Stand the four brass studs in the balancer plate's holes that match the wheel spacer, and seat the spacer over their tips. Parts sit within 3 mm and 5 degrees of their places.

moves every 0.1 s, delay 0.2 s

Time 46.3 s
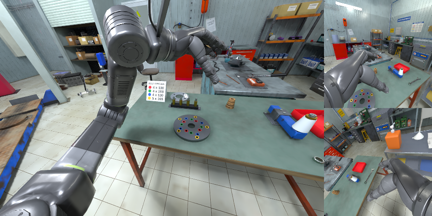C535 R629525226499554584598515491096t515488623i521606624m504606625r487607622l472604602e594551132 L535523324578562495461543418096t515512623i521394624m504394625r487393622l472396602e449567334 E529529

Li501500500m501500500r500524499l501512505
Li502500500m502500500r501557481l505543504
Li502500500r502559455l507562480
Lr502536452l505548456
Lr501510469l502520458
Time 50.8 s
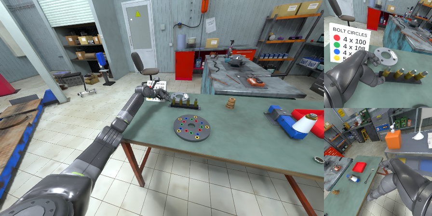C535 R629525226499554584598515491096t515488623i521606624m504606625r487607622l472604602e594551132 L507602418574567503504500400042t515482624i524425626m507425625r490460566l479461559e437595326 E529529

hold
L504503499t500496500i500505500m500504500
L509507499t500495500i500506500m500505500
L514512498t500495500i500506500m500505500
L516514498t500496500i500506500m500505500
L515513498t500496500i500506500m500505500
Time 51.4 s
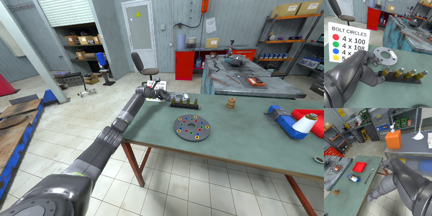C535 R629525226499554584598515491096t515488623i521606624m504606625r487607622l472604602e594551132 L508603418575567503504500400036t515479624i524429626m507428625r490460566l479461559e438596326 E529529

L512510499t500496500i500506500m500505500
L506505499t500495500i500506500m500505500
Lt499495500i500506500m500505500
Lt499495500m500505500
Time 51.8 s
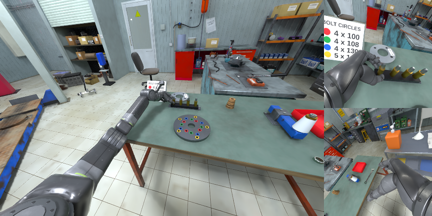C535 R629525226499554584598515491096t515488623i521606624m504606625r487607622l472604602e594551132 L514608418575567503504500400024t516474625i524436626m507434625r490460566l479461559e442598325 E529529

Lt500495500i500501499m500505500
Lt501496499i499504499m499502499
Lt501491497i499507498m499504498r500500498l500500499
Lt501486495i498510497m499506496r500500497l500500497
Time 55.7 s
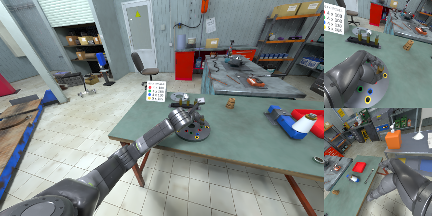C535 R629525226499554584598515491096t515488623i521606624m504606625r487607622l472604602e594551132 L547605359572569508514496401014t515469624i524442626m507439625r490458556l478458551e451615315 E529529

L499505500
L499506500
L499506500
L499505500
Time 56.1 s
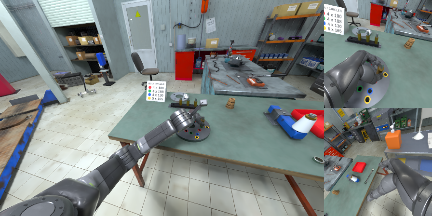C535 R629526226499554584598516491096t515488623i521606624m504606625r487607622l472604602e594551132 L547607359570571508514497401014t515469624i524442626m507439625r490458556l478458551e451615315 E529529

L499505500
L499504501
L499503501
hold
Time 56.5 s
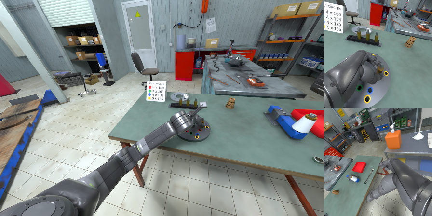C535 R629526226499554584598515491096t515488623i521606624m504606625r487607622l472604602e594551132 L547610358570571508514497401014t515469624i524442626m507439625r490457556l478458551e451616314 E529529

hold
L499500500
Lt502489497i498507497m499505498
Lt501496499i499502499m500502499
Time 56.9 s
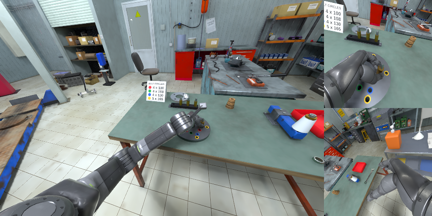C535 R629526226499554584598515491096t515488623i521606624m504606625r487607622l472604602e594551132 L547611359570571508514497401014t515469624i524441626m507440625r490457556l478458551e451616313 E529529

L499499500t500501500i500499500m500499500
Lt500501500m500498500
L499497500t499502500i500499500m500498500e500496504
L499492500t500502500i500498500m500498500
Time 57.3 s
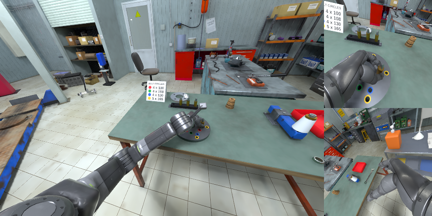C535 R629526226499554584598515491096t515488623i521606624m504606625r487607622l472604602e594551132 L547611358570571508514497401017t516471624i524440626m507439625r490457556l478458551e451616313 E529529

L499485501t500505500i500493500m500495500r500501502l500501501
L499475501500500500500t500510500i500486499m500490500r500503503l501503503
L499466502t500508500i500489499m500491500r500502506l500501504
L497456506t500504500m500494500l501501503
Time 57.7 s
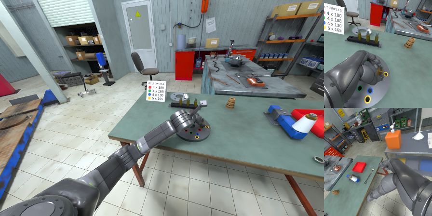C535 R629525226499554584598515491096t515488623i521606624m504606625r487607622l472604602e594551132 L547607358570571508514497401025t515475624i524435626m507434625r490458557l478459551e451615315 E529529

L494452512r500500503l501500505
L487458525500501500500r500500502e501473517
L481471537500502499500r500500502l500500503e490478514
L476487547501502498500r500500502l500500502e481486509
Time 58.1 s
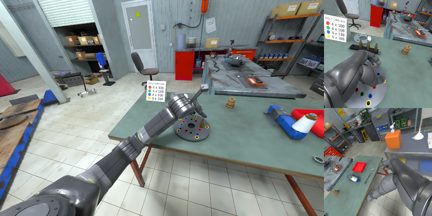C535 R629525226499554584598516491096t515488623i521606624m504606625r487607622l472604602e594551132 L546590361570571508514497401040t515481624i524426625m507426625r490460562l479461557e455608320 E529529

L475500549501502498500r500500502
L474507551501502498500r500500502
L474509550501502498500
L474509550501502498500
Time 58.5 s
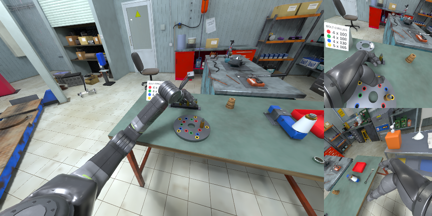C535 R629525226499554584598515491096t515488623i521606624m504606625r487607622l472604602e594551132 L538586379571570506511498401040t515481624i524426625m507426625r490460565l479461559e450601324 E529529

L474509550501502498500
L475511550501502498500
L475515548501502499500
L479522540501502499500
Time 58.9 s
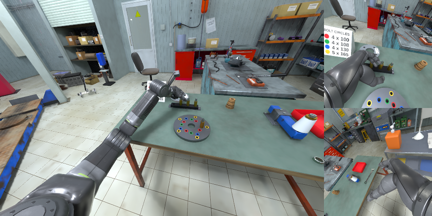C535 R629525226499554584598515491096t515488623i521606624m504606625r487607622l472604602e594551132 L528590399573568504508498400040t515481624i524426625m507426625r490460566l479461559e445599325 E529529

L484526531
L491526517501501499500
L495520508
L498511502501500499500
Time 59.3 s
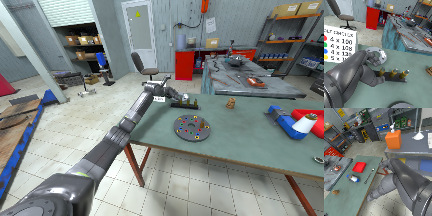C535 R629525226499554584598515491096t515488623i521606624m504606625r487607622l472604602e594551132 L521599413574567503505499400040t515480624i524426625m507426625r490460566l479461559e445596326 E529529

hold
hold
hold
L503503499t500495500i500505500m500505500
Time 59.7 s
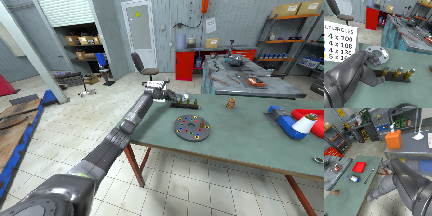C535 R629525226499554584598515491096t515488623i521606624m504606625r487607622l472604602e594551132 L520603414575566503505500400040t515480624i524426625m507426625r490460566l479461559e445598325 E529529

L507507499
L511511499t500495500i500505500m500505500
L513512500t500496500i500505500m500505500
L512511500t500496500i500504500m500505500
L508508500t500496500i500505500m500505500
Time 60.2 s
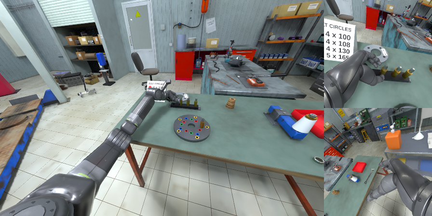C535 R629525226499554584598515491096t515488623i521606624m504606625r487607622l472604602e594551132 L523605414575567503505500400030t515476624i524431625m507431625r490460566l479461559e447599325 E529529

L504504500t500495500i500505500m500505500
L501501500t499495500i500505500m500505500
Lt499496500i499505500m499500500
Lt500499499i499501499m500501499
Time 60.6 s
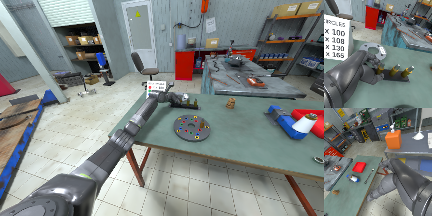C535 R629525226499554584598515491096t515488623i521606624m504606625r487607622l472604602e594551132 L526609414575566503505500400019t516471625i524436625m507437625r490460566l479461559e450600325 E529529

Lt501494498i499503499m500504498r500500499l500500499
Lt501488496i499505498m500507497r500500497l500500497
Lt501486496i499507498m499508497l501500497
Lr500500497
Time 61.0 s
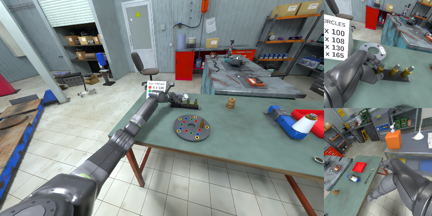C535 R629525226499554584598515491096t515488623i521606624m504606625r487607622l472604602e594551132 L527609414575567503505500400016t515469624i524438625m506438625r490460566l479461559e450600325 E529529

Lr500500497l501499498
Ll501500498
Lr500500497l500500498
L499496500l500500498
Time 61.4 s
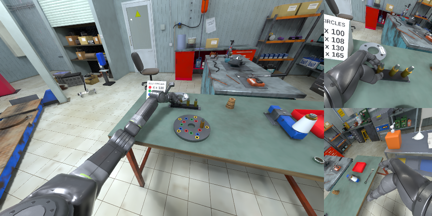C535 R629525226499554584598515491096t515488623i521606624m504606625r487607622l472604602e594551132 L527609414575567503505500400014t515468624i524438625m506439625r490460561l479460555e450600325 E529529

L499490500r500499497l500500498
L500482497
L501477493l500499498e495493504
L504477482
L507482468500498501500r499499499
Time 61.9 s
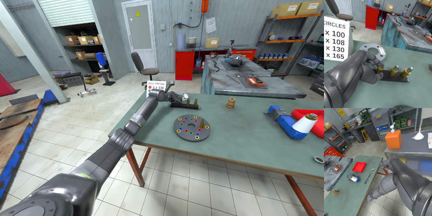C535 R629525226499554584598515491096t515488623i521606624m504606625r487607622l472604602e594551132 L527606414574567503505500400014t515468624i524439625m506439625r490460558l479461553e450599325 E529529

L511489455499497501500
L513495450499497501500r500499499l500499499
L514499449499497501500
L514501448499497501500
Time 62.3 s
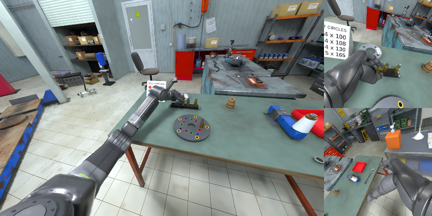C535 R629525226499554584598515491096t515488623i521606624m504606625r487607622l472604602e594551132 L529599403574567505507500400014t515468624i524439625m506439625r490459557l479459551e446601324 E529529

L513504452499497501500r499498499
L511508457500497501500
L508512469
L505513481499499500500
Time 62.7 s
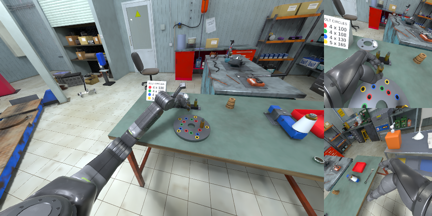C535 R629525226499554584598516491096t515488623i521606624m504606625r487607622l472604602e594551132 L535600383572568508512499401014t515468624i524439625m506439625r490458556l478459551e445609319 E529529

L502510493499499500500
L500506498
hold
hold
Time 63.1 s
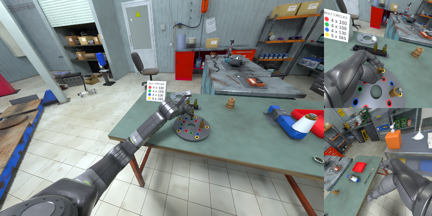C535 R629525226499554584598516491096t515488623i521606624m504606625r487607622l472604602e594551132 L537604375572569510514499401014t515468624i524439625m506439625r489457556l478458550e446613316 E529529

hold
hold
hold
L499499501
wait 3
L499500501
L499502501501500500500
L499505501
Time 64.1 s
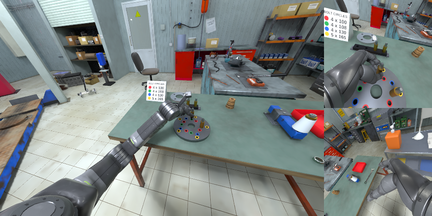C535 R629525226499554584598515491096t515488623i521606624m504606625r487607622l472604602e594551132 L537605375572569510514499401014t515468624i524439625m506439625r489457556l478458550e446614315 E529529

L499506500
L499505500
L499505500
L499505500
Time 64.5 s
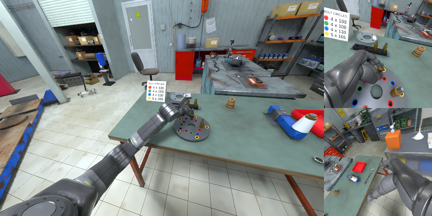C535 R629525226499554584598515491096t515488623i521606624m504606625r487607622l472604602e594551132 L537607375572569510514500401014t515468624i524439625m506439625r489457556l478458550e445614315 E529529

L499505500
L499505500
L499505500
L499504500
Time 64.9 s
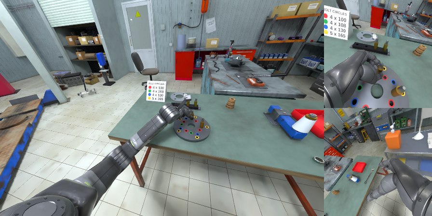C535 R629525226499554584598516491096t515488623i521606624m504606625r487607622l472604602e594551132 L537609375572569510514500401014t515468624i524439625m506439625r489457556l478458550e445615314 E529529

hold
L499501501500500501500
hold
hold
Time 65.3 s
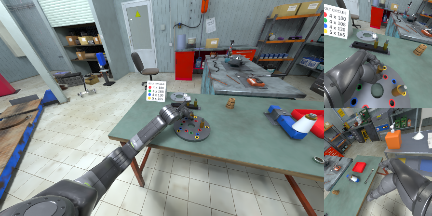C535 R629525226499554584598516491096t515488623i521606624m504606625r487607622l472604602e594551132 L537610375572569510514500401014t515468624i524439625m506439625r489457556l478458550e445616313 E529529

L498500500t500490497i499505498m500505498
Lt500497499i500502499m500502499
L499499500t500501500i500499500m500499500
L499497501t500501500i500499500m500499500
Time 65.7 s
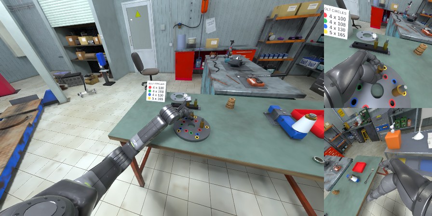C535 R629525226499554584598515491096t515488623i521606624m504606625r487607622l472604602e594551132 L537610375571570510514500401014t515468624i524439625m506439625r489457556l478458550e445616314 E529529

L499491500t500502500i500498500m500498500e499495504
L499484501t500502500i500498500m500497500e501492507
L499471501t500505500i500494500m500494500r500501501l500501501e504487511
L499463505t500509500i500491500m500490500r500501502l501503503e508483514
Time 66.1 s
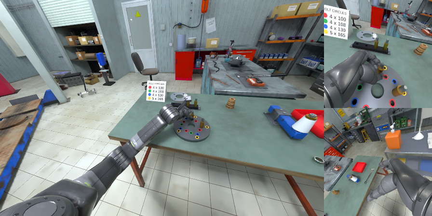C535 R629525226499554584598515491096t515488623i521606624m504606625r487607622l472604602e594551132 L537610375571570510514500401018t515470624i524437625m506437625r489457556l478458550e445615314 E529529

L497455516500501499500i500492500r500502506l500501504e510476518
L495458530r500501504l501501503e510472520
L493469545500502498500r500501507l501500506
L491483555500503498500
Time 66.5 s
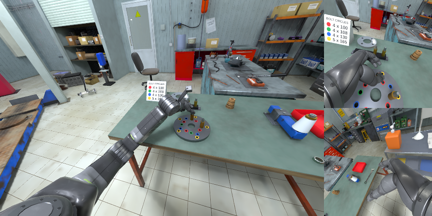C535 R629525226499554584598516491096t515488623i521606624m504606625r487607622l472604602e594551132 L537597377571569510514500401035t515478624i524428625m506428625r490458559l478461553e447609319 E529529

L490499559500504498500r500501503
L490510557501504498500r500500501
L492525547501504498500r500500501
L494534533501503498500
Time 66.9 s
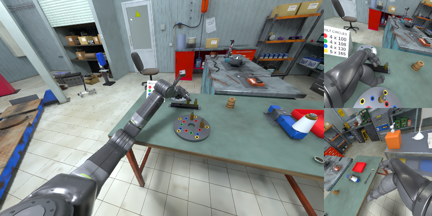C535 R629525226499554584598515491096t515488623i521606624m504606625r487607622l472604602e594551132 L534588396573568507510499400038t515480624i524427625m506426625r490459565l479461559e450599325 E529529

L497534518500502498500
L498526508
L499514502
L499506500501500500500
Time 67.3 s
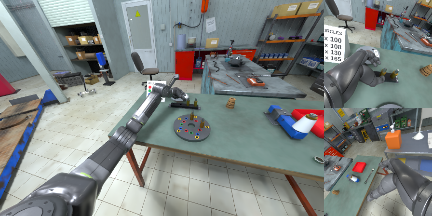C535 R629525226499554584598515491096t515488623i521606624m504606625r487607622l472604602e594551132 L532599410575566503505499400039t515480624i524427625m506426625r490459566l479461559e453597326 E529529

hold
L499499500
hold
hold
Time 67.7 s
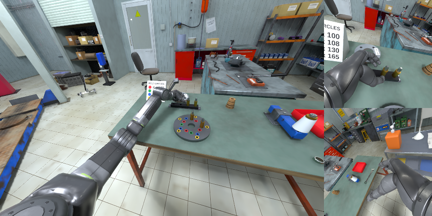C535 R629525226499554584598515491096t515488623i521606624m504606625r487607622l472604602e594551132 L532603411575566503504500400039t515480624i524427625m506426625r490459566l479461559e453599325 E529529

L502502500t500498500i500502500m500502500
L506506500t500496500i500504500m500504500
L510510500t500496500i500504500m500504500
L512511500t500496500i500504500m500504500
L511510500t499497500i500504500m500504500
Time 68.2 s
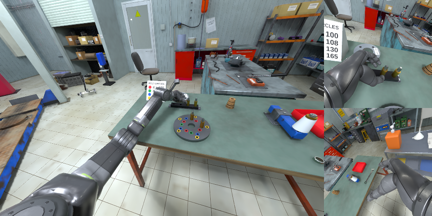C535 R629525226499554584598515491096t515488623i521606624m504606625r487607622l472604602e594551132 L534604411575566504505500400033t515477624i524429625m506429625r490459566l479461559e453599325 E529529

L509507500t499497500i500504500m500504500
L504504500t500497500i500504500m500504500
Lt500496500i500504500m501504500
Lt500496500i500504500m501504500
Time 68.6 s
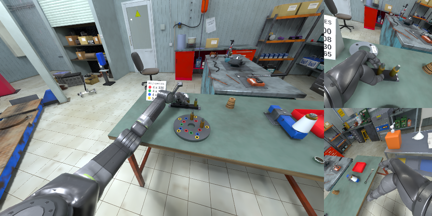C535 R629525226499554584598516491096t515488623i521606624m504606625r487607622l472604602e594551132 L538608411575566503505500400024t515473624i524434625m506434625r490459566l479461559e457600324 E529529

Lt500496500i500502500m500504500
L499499500t500496500i500499500m500505500
Lt500499500i499502500m500501500
Lt501493498i499505499m500503498r500500498l500500499
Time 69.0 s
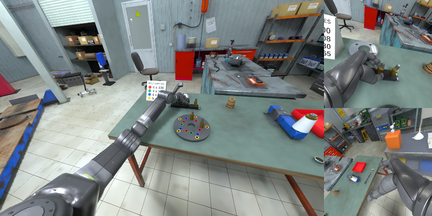C535 R629525226499554584598516491096t515488623i521606624m504606625r487607622l472604602e594551132 L538609411575566504505500400017t515470624i524437625m506438625r490459566l479461559e457600324 E529529

Lt501491497i499506499m499504498r500500497l500500497
hold
Lt501490497i499506498m500505498r500500497l501499497
Lr500500497
Ll501499498
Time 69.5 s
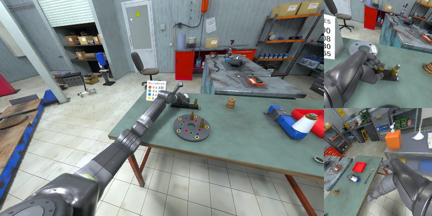C535 R629525226499554584598516491096t515488623i521606624m504606625r487607622l472604602e594551132 L538609411575566504505500400015t515468624i524438626m506439625r490460563l479461557e457600324 E529529

Lr500500497l500500498
hold
L499498499r500499497l500500498
hold
hold
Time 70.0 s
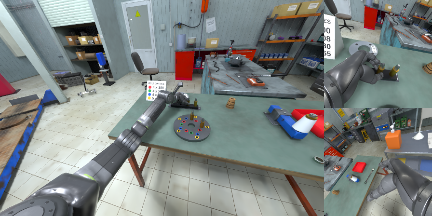C535 R629525226499554584598516491096t515488623i521606624m504606625r487607622l472604602e594551132 L538609411575566504505500400015t515468624i524438625m507439625r490460559l479460553e457600324 E529529

L499499500r500499498l500499499
hold
L499495500
L499488500
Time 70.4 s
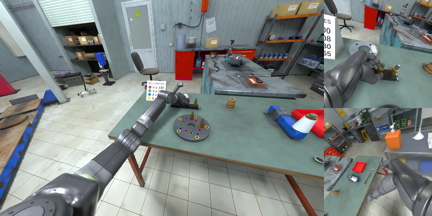C535 R629525226499554584598516491096t515488623i521606624m504606625r487607622l472604602e594551132 L538608411575566504505500400015t515468624i524438625m507439625r490458557l478459552e457600324 E529529

L499479495
L497474487
L495471473e484503499
L493472459499499500500t502488497r500499500e479509496
